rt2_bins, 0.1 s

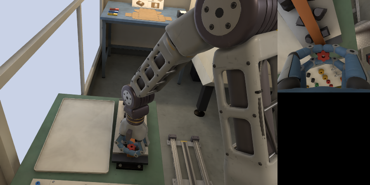R 530 -348 890, 0 -1 -100, -92 39 0, 0, tips 19 -8 128, 18 6 129, -18 6 129, -18 -7 129. Base. Camera 577 201 1518, -7 -83 -56, -99 2 10

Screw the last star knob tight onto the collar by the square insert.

0 128 128 128 128 127 110 255 128 128 128 128 128 128 128 128 128 128 128 128 128 128 128
